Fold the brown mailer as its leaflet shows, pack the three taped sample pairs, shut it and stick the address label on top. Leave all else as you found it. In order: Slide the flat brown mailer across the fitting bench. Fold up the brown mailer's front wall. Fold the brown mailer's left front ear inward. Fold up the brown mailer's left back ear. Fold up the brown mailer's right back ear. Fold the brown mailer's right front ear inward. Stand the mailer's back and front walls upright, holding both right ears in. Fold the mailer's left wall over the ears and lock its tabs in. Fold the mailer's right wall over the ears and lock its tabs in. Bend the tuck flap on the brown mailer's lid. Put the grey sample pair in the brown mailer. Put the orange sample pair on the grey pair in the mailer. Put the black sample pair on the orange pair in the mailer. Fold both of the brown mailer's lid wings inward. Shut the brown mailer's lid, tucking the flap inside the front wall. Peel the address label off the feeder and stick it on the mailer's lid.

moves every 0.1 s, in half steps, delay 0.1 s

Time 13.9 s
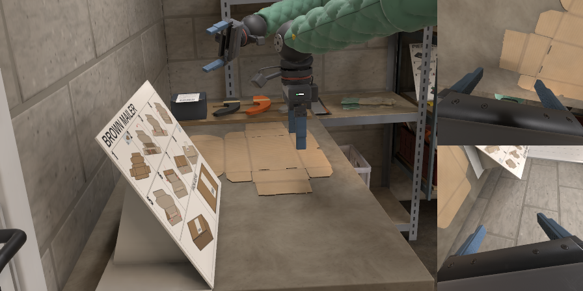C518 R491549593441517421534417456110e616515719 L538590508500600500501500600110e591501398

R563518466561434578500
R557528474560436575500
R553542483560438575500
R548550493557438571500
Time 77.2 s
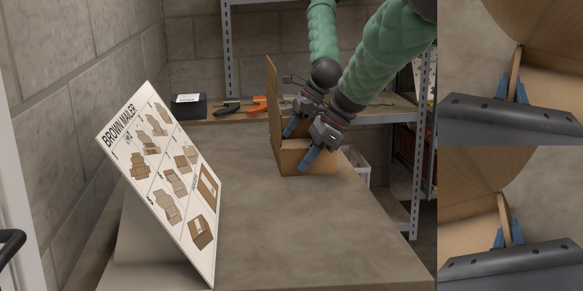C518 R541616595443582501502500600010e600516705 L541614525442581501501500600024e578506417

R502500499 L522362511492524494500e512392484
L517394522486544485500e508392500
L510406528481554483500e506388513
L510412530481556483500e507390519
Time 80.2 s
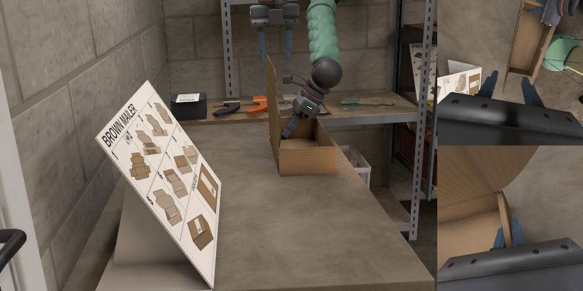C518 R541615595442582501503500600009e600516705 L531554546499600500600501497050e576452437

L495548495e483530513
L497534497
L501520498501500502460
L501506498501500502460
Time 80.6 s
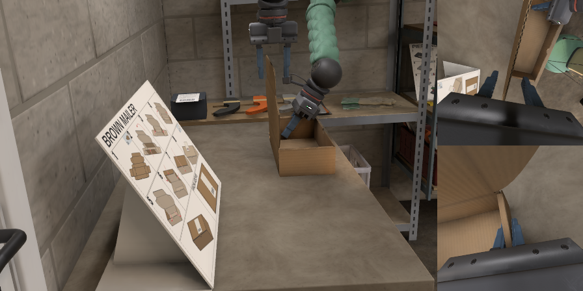C518 R541615595443582502503500600009e600516705 L529562545498600500600502498050e575455438

L503500497501500502460
L501498498500500500479
hold
hold
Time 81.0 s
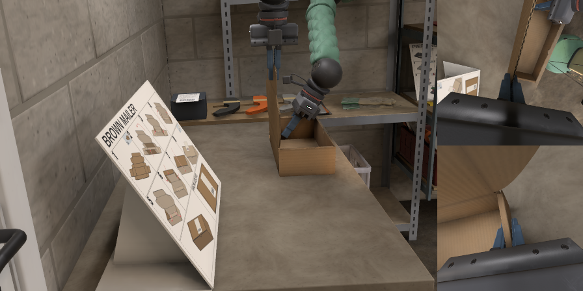C518 R541615595443582502503500600009e600516705 L529563545498600500600502498002e575456438

L501496498501500502500
L496498499500500515500
L487500497500500529500
L475504499501500548500e502476516
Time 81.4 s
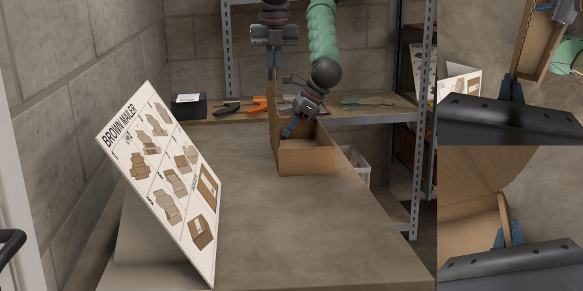C518 R541616595443582502503500600009e600516705 L528563545489599500599511498002e575454438

L466512497500500560500e499476525
L458522497501500564500e488506524
L451532497500500558500e474560505
L449544495500498554500e467584507
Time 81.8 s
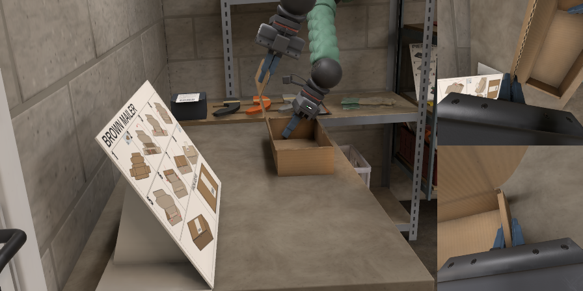C518 R541616595443582502503500600009e599516704 L520565546449586501586551498003e575453439

L453552494500498552500e465586516
L463556496500500552500e465602516
L474556497500500552500e468630498
L486550495502500553500e475640499
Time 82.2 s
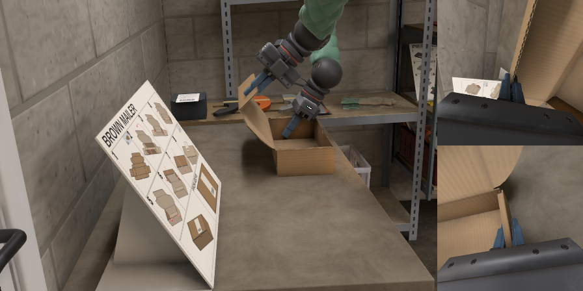C518 R541615595442582501503500600009e599516705 L511575546419559502559581498002e569473440

L495540495502500553500e482640497
L501530498502500553500e487620504
Re496508495 L506524498502500551500e491612507
L508518498502502543500e499600502
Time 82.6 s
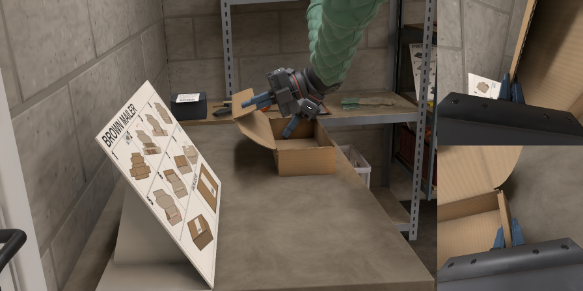C518 R541615595442582501502500600009e600516705 L509581546403523502523597500002e566497440

L510510497501502527500e502568499
L513492496500502494500
L520474497498500463500
Re494506493 L528458496499500444500e516432460
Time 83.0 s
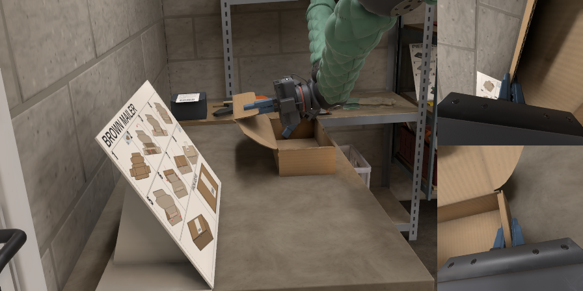C518 R541615595442582501502500600009e600516705 L511579546403523501523597499002e567501437

L534452497500500440500e517424464
L539452498499500442500e517426470
L539458498499502451500e516440475
L528472496501500466500e511462487
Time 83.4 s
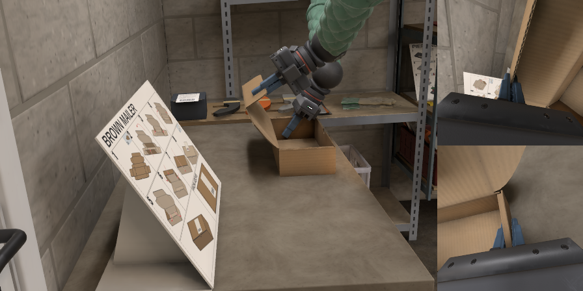C518 R541615595442581501503500600009e600516705 L519570545420559501559580498002e571485430

L518482497500500479528
hold
L503496497
hold
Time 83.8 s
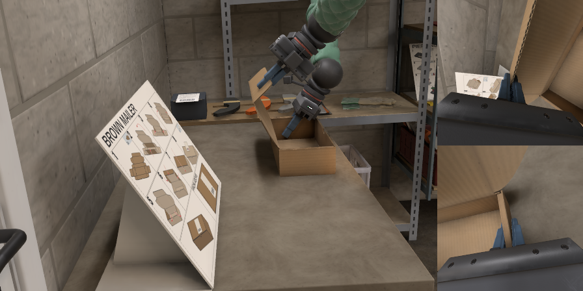C518 R541615595442581501503500600009e600516705 L521568545426567501567574498025e572482429

hold
hold
hold
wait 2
R501500498501500502525 L516484498
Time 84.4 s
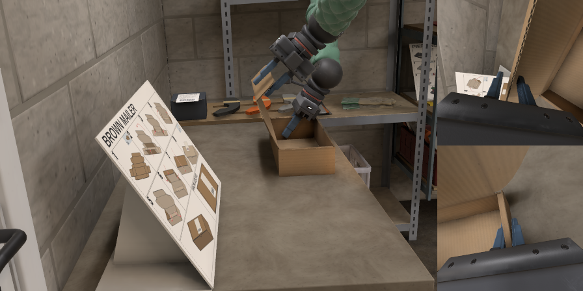C518 R541615595442581502503500600009e600516705 L521568545425567501567575498030e572482429

R502490499 L532470497
R512436499 L549454497
R524386506499504498540e514440521 L557448488500500500515
R531396545495518481539e538432541 L546450448e533474447
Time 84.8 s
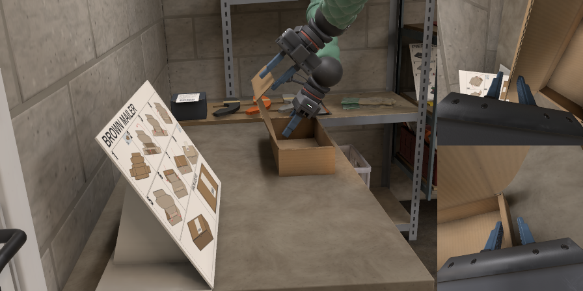C518 R542608596442581502503500600044e602510708 L528562545425567502567575498030e574477426

R535446588490532463500e562450558 L524462400501500498500e561480404
R534476609486542456500e575468562 L507476376504500491500e581490380
R532484616484550457500e581478561 L497486376507502479500e591494379
R531492620482564466500e584494558 L485506407513504463500
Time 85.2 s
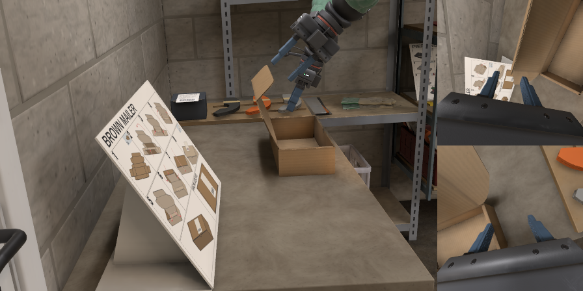C518 R549597614465593506527505596073e618501721 L532555525429570503570571499045e590473403

R530498624483578476500e585504551 L478524442517504450500
R530506629484588481500e586504549 L472532468521506440500
R528508625486590487500e585506543 L472534483522506438500
R528508625487590489500e588506540 L472532489522504438500
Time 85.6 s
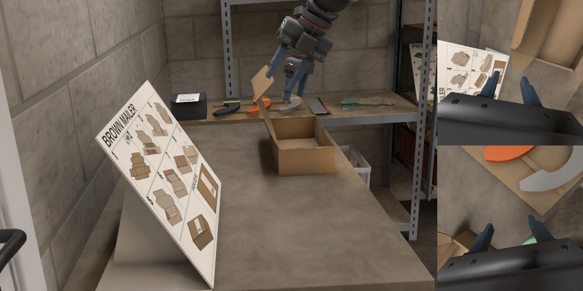C518 R555597640485599507576507565073e639502733 L527560514459590515591541503045e598474394

R529508621487590489500e587506536 L475532490521504440500
R531506618487590489500e580506528 L477530492523506440500
R530506614489586489500e573504523 L476532490525506439500
R521502581492562492500 L477528492523506442500
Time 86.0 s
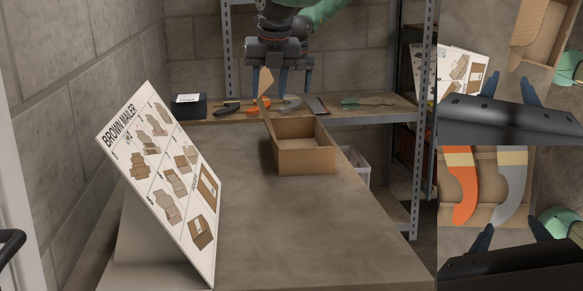C518 R560599663495600504599504511073e654503739 L521566512496596529600503504045e595480396

R511502549495538497500 L477526492521506442500
R505498519499516498500 L482516495515504456500
L490510494510502475500
R503496497500500500500 L499500496505502488500
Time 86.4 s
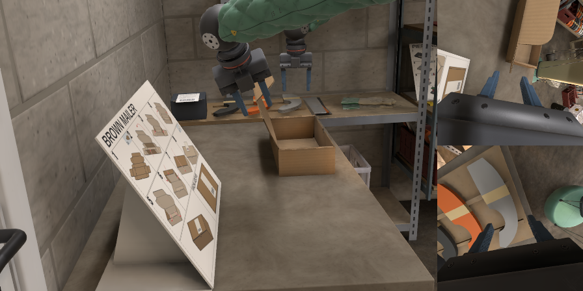C518 R563600675500600500598500479073e663503741 L516572511535583542592462497045e587494403

hold
hold
hold
R501526498
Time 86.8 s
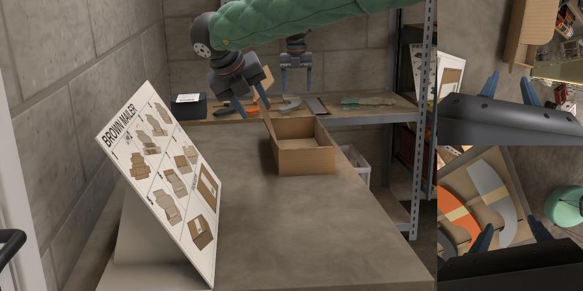C518 R564600675500600500598500479073e664503741 L516572511539582543591459496045e586495404

R503556497500502500500
R503560497
R501544498502502501500
R503526497
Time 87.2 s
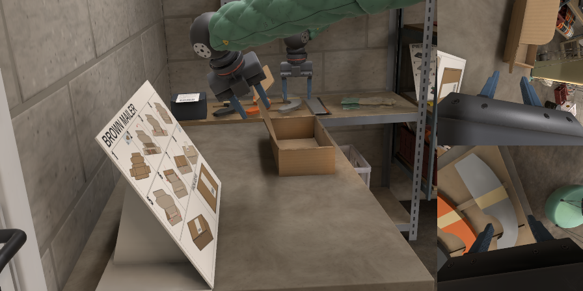C518 R564609675500600500598499478073e661505740 L515572510539582543591459496045e586495404

R503512497
R504504499
hold
hold
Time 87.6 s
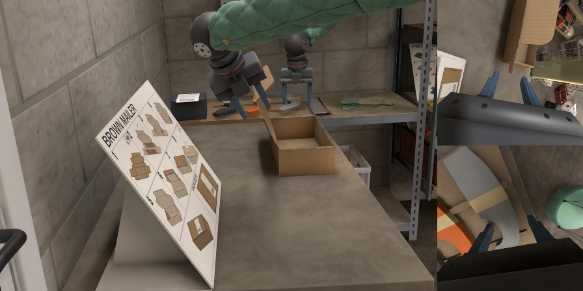C518 R564614675500600501597500477073e660506740 L516572510538582543591459496045e586495404

R499496498500500500460
R501496498500500500460
R501496498500500500460
R502496499500500500460
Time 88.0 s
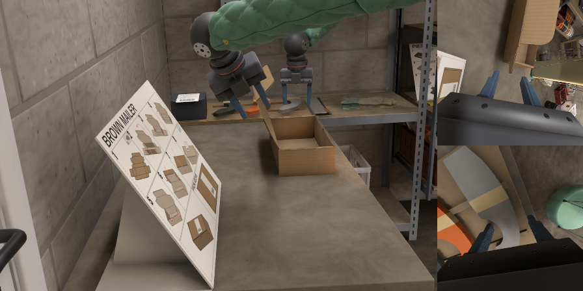C518 R564614675500600500597500477072e659506740 L515572510538582543591459496045e586495404

R502496499500500500460
R504496499500500500490
R503494497500500500490
R501482498500500500490
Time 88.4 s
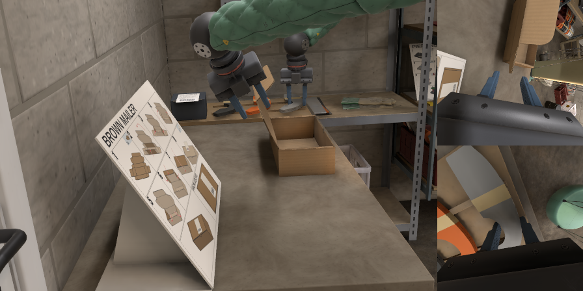C518 R564614675500600500597500477041e660506740 L516572510538582543591459496045e586495404

R501466498
R501446498
R501434498e501482502
R501436498
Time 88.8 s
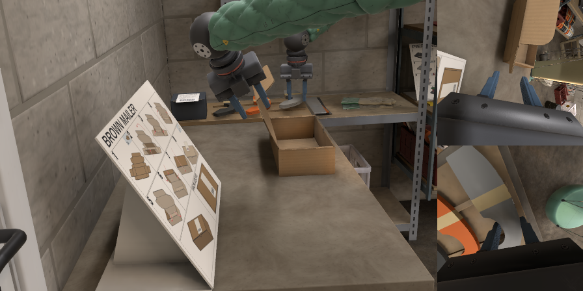C518 R564606675500600500597500477041e663503741 L515572510538582543591459496045e586495404

R502454499
R502474499
hold
hold
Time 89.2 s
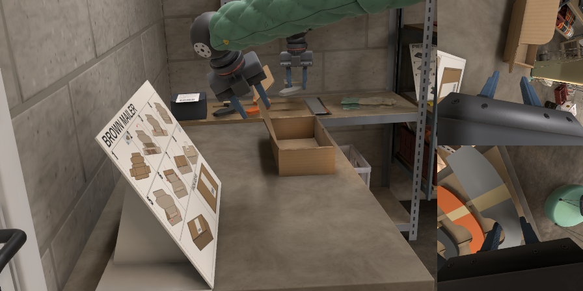C518 R564599675500600500597500478041e664502741 L516572510538582543591459496045e586495404

R499480444
R496466389
R493468361501496502500
R489482362500494500500e385500461
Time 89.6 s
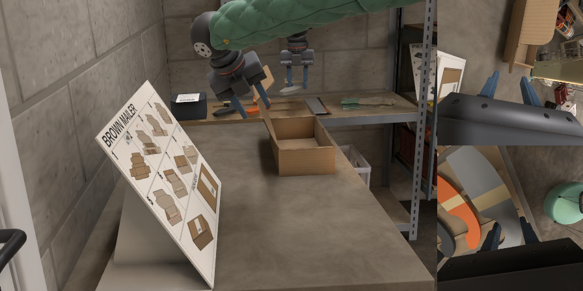C518 R563595661500600501597500478041e653502738 L516572510538582543591459496045e586495404

R486492359500492500500e372500450 L502498499
R484494361500492500500e370498443
R485498365500492500500e372506434
R483496366498492501500e376508428
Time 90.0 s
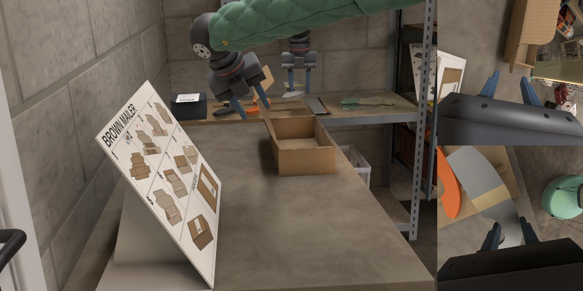C518 R560594635500600501598500482041e634502731 L515573510539582543591459496045e586495404

R484498361498492501500e376512420
R483496366501492502500e380510413
R483496366501492502500e385512405
R484496361500492500500e386514395
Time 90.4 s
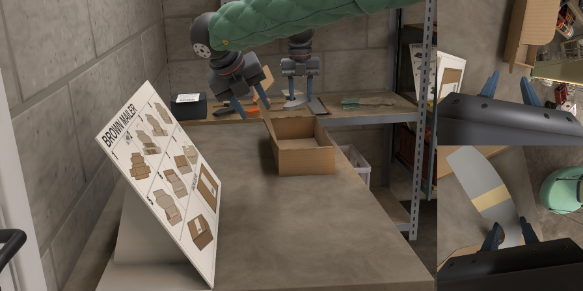C518 R556594607500600500599500488041e610503715 L515573511539582543591459496045e586495404

R485496363500492500500e396516394
R484498367500492500500e403514388
R484500367499492502500e409514382
R485508369499492502500
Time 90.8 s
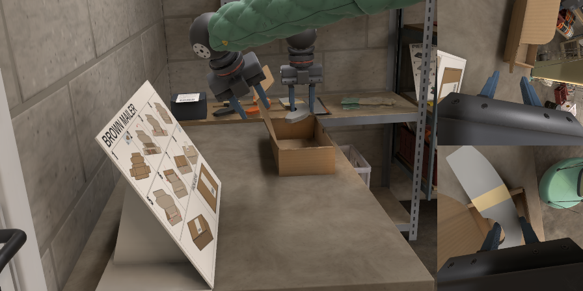C518 R551595575501600501600499495041e584506688 L515573510538582543591459496045e586495404

R489534410
R497564453500496500500
R501580489
R501576504
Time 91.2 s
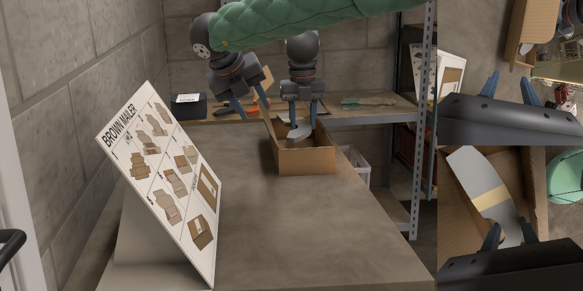C518 R549605558500600501600500498041e576514675 L515573510538581543591459496045e586496404

R504562505e498536486
R503548503
R502530499
R502516501
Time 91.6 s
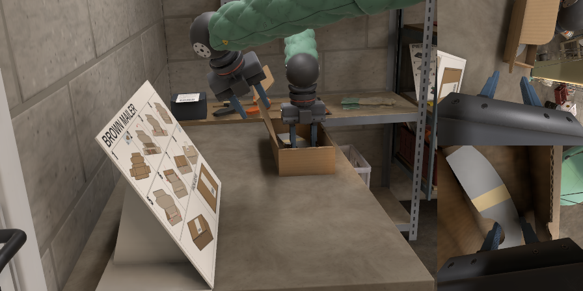C518 R549616558500600500600500498041e576518673 L515572510538582543591459496045e586495404

R501502502
hold
hold
hold
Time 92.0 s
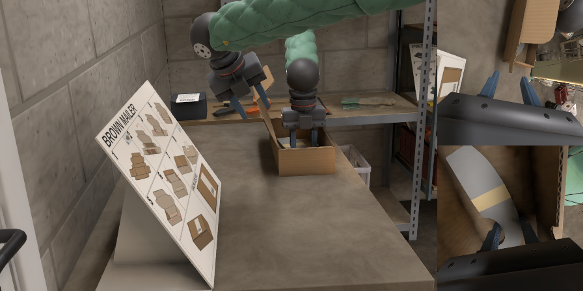C518 R549618558500600500600500498041e576520673 L516572510538582543591459496045e586495404

R501502504500500500514
hold
hold
hold
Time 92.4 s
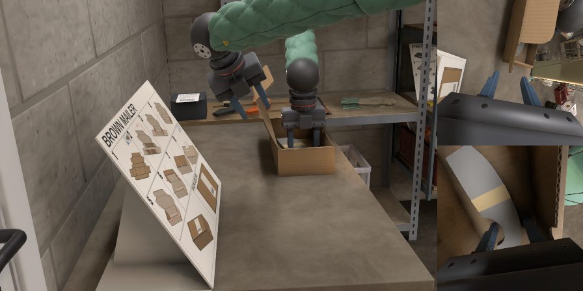C518 R549618558500600500600500499054e576520673 L516572510538582543591459496045e586495404

R501494504
R501448504
R504398507500502500518
R505380526e512440534
R511402553e525444551
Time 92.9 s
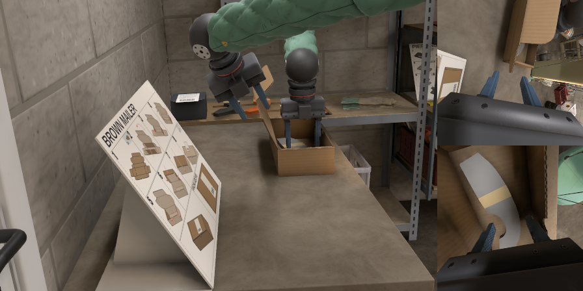C518 R549609558500600500600500498073e577515676 L515573510539581543591459496045e586495404

R513442592500502500500e546464575
R515478620e566484596
R515496635500504500500e577494599
R515498635e582496593
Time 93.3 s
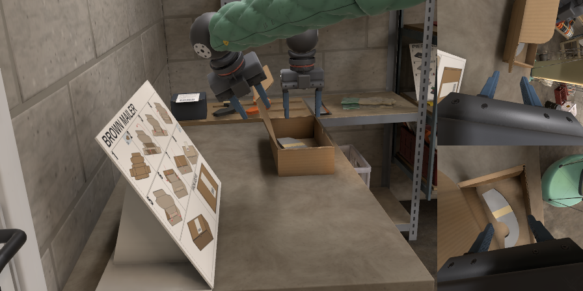C518 R552595579500600500600500497073e591505697 L516572510538582543591459496045e586495404

R517496634500504500500e590496593
R517494630e592498584
R515496631502504499500e592494578
R510498632502504499500e589494567
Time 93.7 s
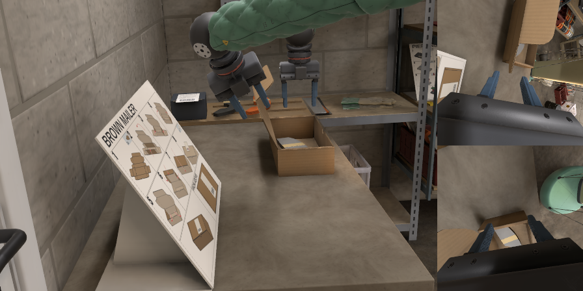C518 R555595607499600500600501494073e613503717 L516572510538582543591459496045e586495404

R501498631500504500500e586498557
R490500629500506500500e580500548
R478504629502508499500e566502538
R466508624502508499500e549502526
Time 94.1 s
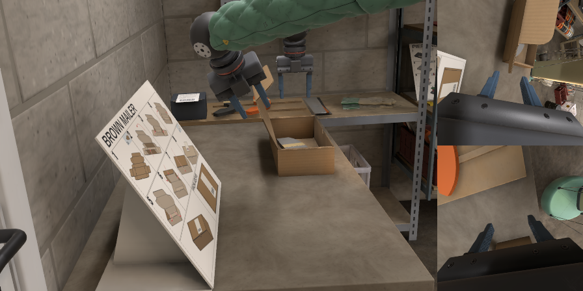C518 R554595635500600500600500490073e632502730 L516572511538582543591459496045e586495404

R454510619502510499500e531500516
R445510617500510500500e519502509
R443510615500510500500e507506502
R446510613502510499500e500506500
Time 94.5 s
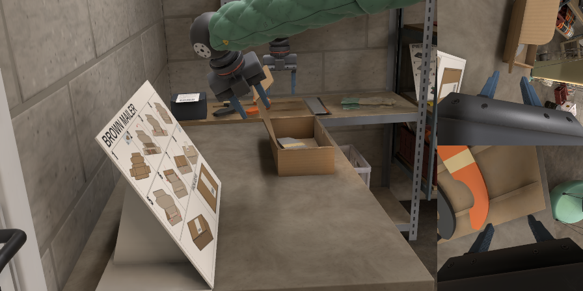C518 R543598661500600499599500483073e640502733 L515572511538582543591459496045e586495404

R462506581502508501500e491500496
R477504546e486506494
R490496517501502502500e486506494
R499496502e483502492
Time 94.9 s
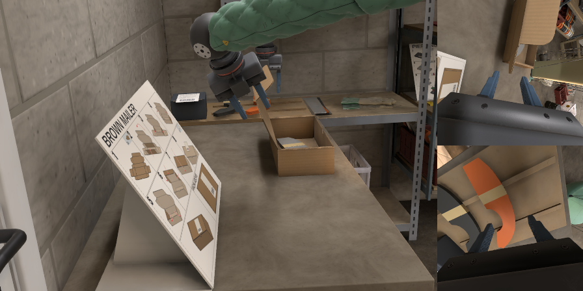C518 R536600676500600500598500479073e642503734 L515572511538582543591459496045e586495404

hold
hold
R499528498500502500500
R497554497500504500500
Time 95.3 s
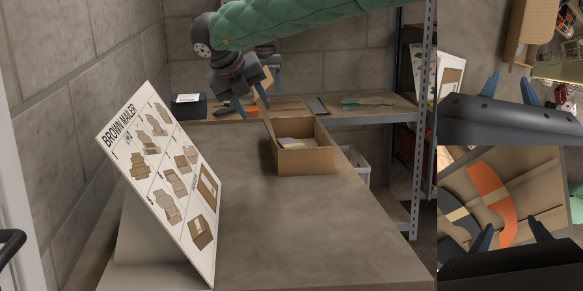C518 R536601676500600500598500478073e641503734 L516572511538582543591459496045e586495404

R499560496
R501544496
R501528498
R503514497
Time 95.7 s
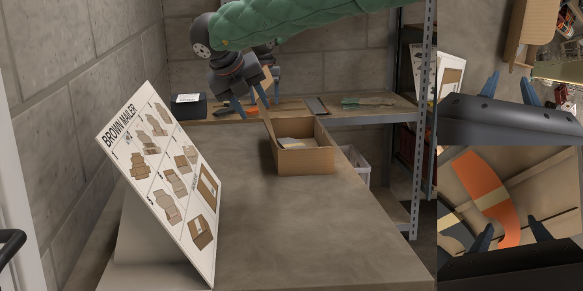C518 R535612676500600500597500477073e638506732 L515573511539582543591459496045e586495404

hold
hold
R501496498502500499460
R501496498502500499460
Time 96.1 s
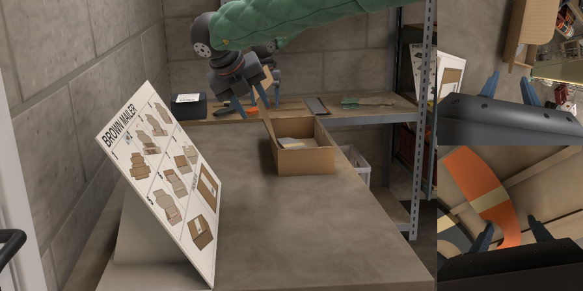C518 R535614676500600500597500477073e637507732 L516572511538582543591459496045e586495404

R502496499500500500460
R502496499500500500460
R502496499500500500490
R501496498500500500490
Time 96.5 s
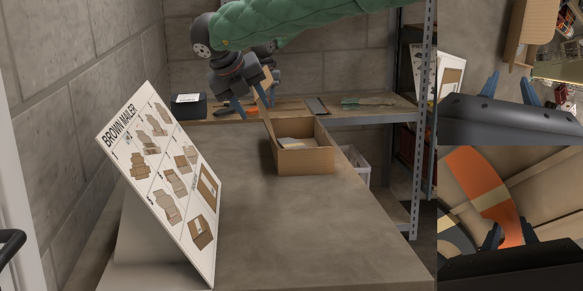C518 R535614676500600500597500477041e637507732 L515572511539582543591459496045e586495404

R502494499500500500490
R501482498
R501464498
R501444498e496484499
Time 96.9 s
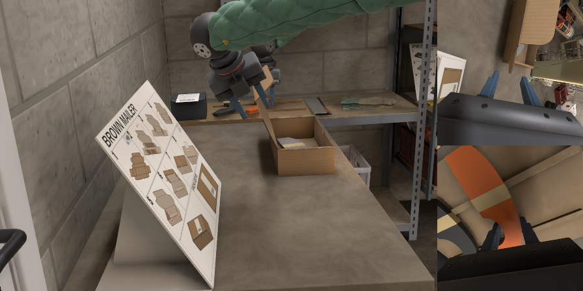C518 R535611676500600500597500477041e638506732 L515572511539582543591459496045e586495404

R503432497e498478501
R504438499
R502452499
R502476499
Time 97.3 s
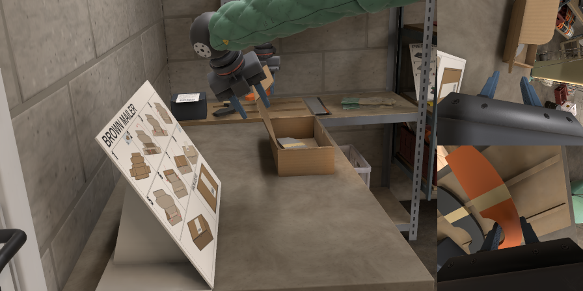C518 R535601676500600500597500477041e640503733 L516572510538582543591459496045e586494404

hold
R501496498
hold
hold
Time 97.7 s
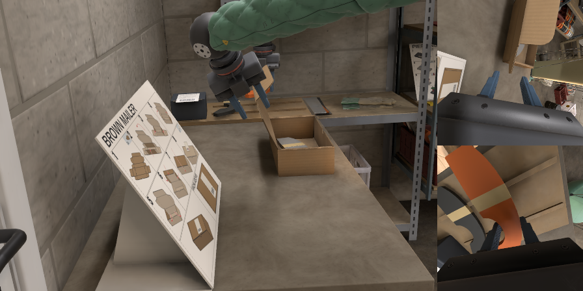C518 R535599676500600500597500477041e641502734 L515572511539582543591459496045e586495404

hold
R504492499
hold
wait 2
R527490447501496502500
